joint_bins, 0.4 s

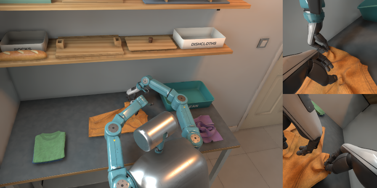R joints 120 33 -87 55 112 -68 -35, 733 -211 864, 1 0 -100, 58 81 0, 0, tips 13 42 124, 22 47 125, 2 50 125. L joints 123 -17 -88 58 66 -80 69, 625 -169 859, 0 -1 -100, -99 14 0, 23, tips 15 -28 124, 21 -66 125, 4 -66 125. Torso joints 80. Base. Camera -243 492 1950, 59 -48 -64, -59 -81 7

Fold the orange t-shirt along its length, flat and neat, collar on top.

128 128 128 128 128 128 128 0 128 128 128 128 128 128 128 128 128 133 132 125 138 133 126 136 61 128 128 128 128 128 128 128 128 128 128 128 128 128
